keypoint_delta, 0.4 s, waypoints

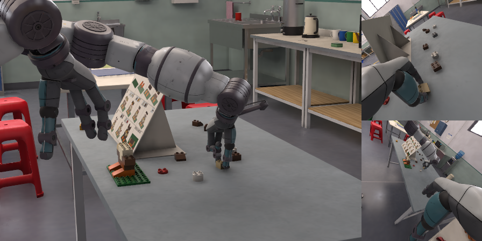R -195 260 1013, 1 100 0, 43 0 90, 119, tips 21 -14 152, 30 130 154, 6 130 155. L 116 530 1770, 1 100 1, 44 0 -90, 14, tips 21 -34 153, 23 -82 155, 9 -54 92. Base. Camera 554, 0 22 98, 100 2 0

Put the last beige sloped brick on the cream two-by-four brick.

R500500500500500500500500500t500500500i500500500m500500500 L485462496492500510507500487t503474491i504525491m500500493 B500500500
